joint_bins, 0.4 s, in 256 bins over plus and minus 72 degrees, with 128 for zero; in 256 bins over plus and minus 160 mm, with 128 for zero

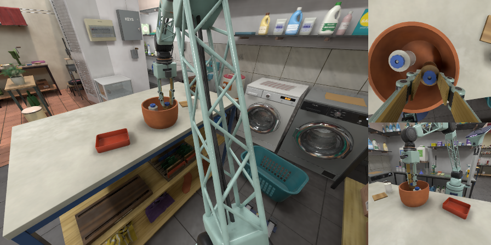R joints 28 29 87 0 64 169, 734 -377 149, 0 0 -100, -30 -96 0, 47. Torso joints 144. Camera 43 147 527, 60 -59 -53, -70 -71 0

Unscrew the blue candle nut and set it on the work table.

128 128 128 128 128 130 37 128
